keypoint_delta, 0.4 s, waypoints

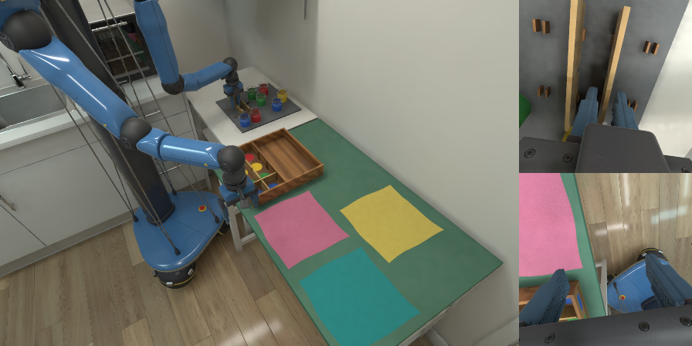R -112 758 580, 0 100 0, -86 0 -51, 94. L -189 880 1391, 0 100 -1, -87 0 -49, 22. Base. Camera 920, -5 71 70, 100 7 0

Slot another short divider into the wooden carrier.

R500500500 L500503500519499511481499489 B500500500
